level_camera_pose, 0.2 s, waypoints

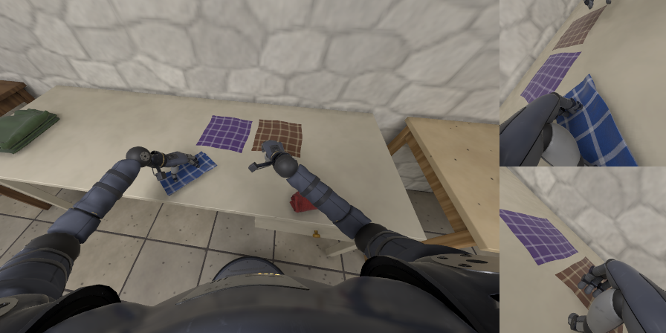R 71 576 461, -6 94 33, -16 -34 93, 40, tips 15 19 125, 21 74 126, 4 74 125, -13 74 121, -28 77 109. L -289 640 417, 2 100 2, -73 2 -68, 96, tips 16 11 123, 21 -104 125, 4 -106 126, -13 -107 121, -28 -104 102. Base. Head -5 55. Camera 1454, 0 82 57, 100 0 0
R518644365494594533484466593040t500500500i500500500m500500500r500500500l500500500 L428660354502600502427502432096t500500500i500500500m500500500r500500500l500500500 B500500500 E500500

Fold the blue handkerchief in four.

R518644365494594535484465592041l500499500 L419661355501600502447502415095t499497500i500498500m501501500r501500500l500501500 E502500
